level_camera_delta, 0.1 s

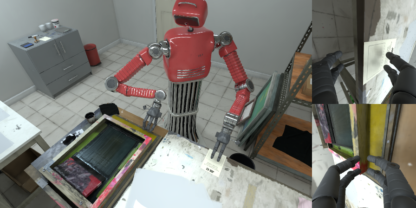R -95 888 713, -40 68 -61, 37 73 58, 15, tips 18 -16 147, 18 16 147, -18 15 147, -18 -15 146. L 325 960 554, -35 77 -54, -42 -64 -64, 105, tips 18 60 147, 18 -61 147, -18 -61 147, -18 61 147. Camera 946, -3 68 73, 100 5 0

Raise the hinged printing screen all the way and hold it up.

R496517495t500500500i500500500m500500500r500500501 L503511505500500500501t500500500i500500500m500500500r500500500
